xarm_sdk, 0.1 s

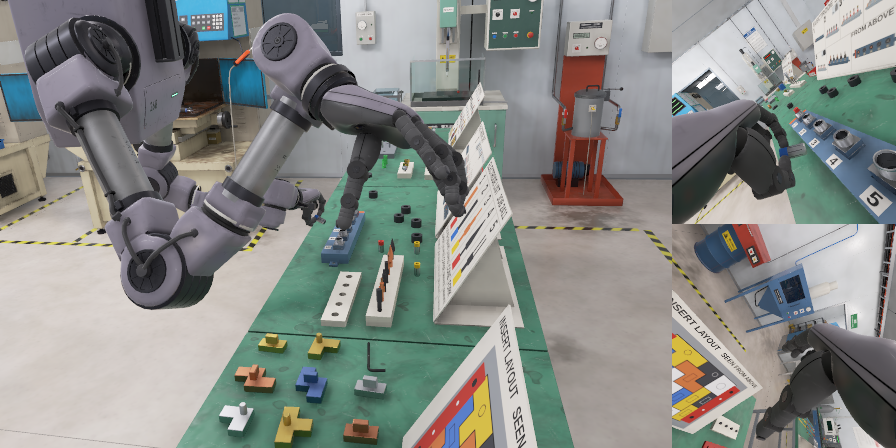R 483 -506 468, 2 -57 -82, 96 -23 19, 96, tips 15 -12 123, 26 105 124, 5 106 125, -16 106 122, -40 102 103. L 313 449 89, 15 37 -92, -36 -84 -40, 3, tips 15 -32 108, 22 -56 109, 5 -45 63, -12 -43 56, -28 -41 51. Base. Camera 444 -1020 666, -5 93 -38, 100 3 -6
right.set_servo_cartesian([482.6, -505.8, 468.2, 167.0, 32.9, 69.4])
right.set_gripper_position(850)
right.move_thumb(15.0, -12.0, 123.1)
right.move_index(25.9, 105.4, 124.4)
right.move_middle(5.0, 106.2, 125.3)
right.move_ring(-16.1, 106.2, 121.7)
right.move_little(-39.7, 102.0, 103.2)
left.set_servo_cartesian([312.6, 448.8, 88.5, -156.3, 0.5, -22.6])
left.set_gripper_position(31)
left.move_thumb(15.4, -32.0, 107.9)
left.move_index(21.7, -55.9, 109.4)
left.move_middle(5.0, -45.1, 62.8)
left.move_ring(-11.8, -43.4, 55.5)
left.move_little(-27.8, -40.5, 50.9)
base.move(0.0, 0.0, 0.0)

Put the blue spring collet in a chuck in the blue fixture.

right.set_servo_cartesian([482.8, -505.6, 468.3, 167.0, 32.9, 69.4])
left.set_servo_cartesian([326.7, 465.2, 97.3, -152.3, 6.4, -28.2])
left.set_gripper_position(0)
left.move_thumb(17.3, -37.5, 105.7)
left.move_index(20.7, -50.5, 106.0)
left.move_middle(5.0, -44.9, 63.2)
left.move_ring(-11.6, -43.4, 55.5)
left.move_little(-27.6, -40.6, 50.9)
